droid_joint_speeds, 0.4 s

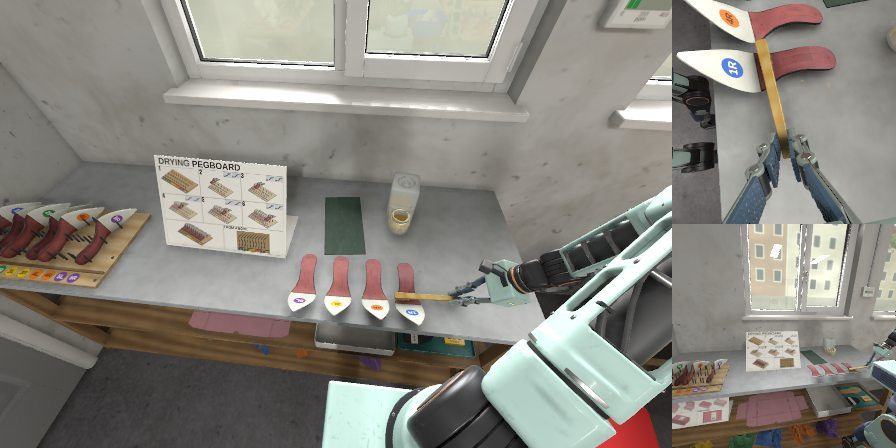R joints 52 50 10 114 33 33 11, 387 -162 38, 15 45 -88, 98 3 19, 13. Torso joints 409. Base. Head 6 49. Camera -2 143 763, 66 7 -75, 10 -99 0

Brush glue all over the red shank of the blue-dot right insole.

[0.02, 0.01, -0.05, -0.11, -0.07, 0.09, 0.02, 0.93, 0.002, 0.000, 0.000, 0.000, 0.00, 0.00]
